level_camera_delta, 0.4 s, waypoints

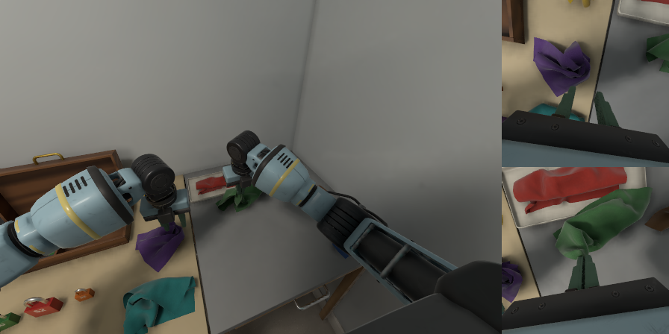R -37 466 477, -8 98 19, 93 0 38, 2. L -223 469 337, -4 100 8, 95 1 30, 36. Base. Head -17 37. Camera 1397, 0 60 80, 100 0 0

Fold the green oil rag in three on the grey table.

R507418492526499511501 L500500500 B500500500
